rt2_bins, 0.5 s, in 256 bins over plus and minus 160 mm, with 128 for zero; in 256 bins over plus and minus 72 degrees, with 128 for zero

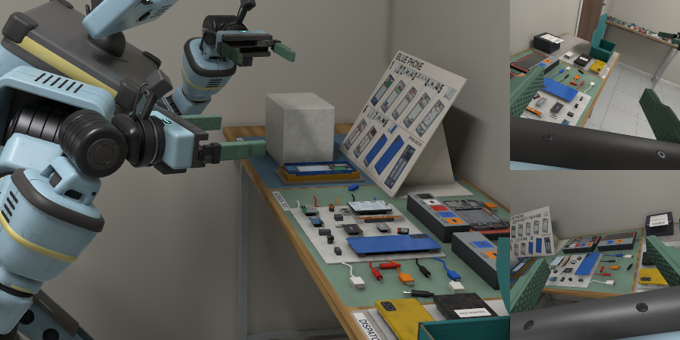R 373 -396 297, 85 52 -7, 52 -85 -8, 110. L 428 184 317, 44 -89 -14, -89 -45 3, 110. Base. Camera 386 -1544 585, 1 96 -28, 100 -1 1

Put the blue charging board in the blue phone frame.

0 128 128 128 128 128 128 0 128 128 128 128 128 128 0 119 68 125
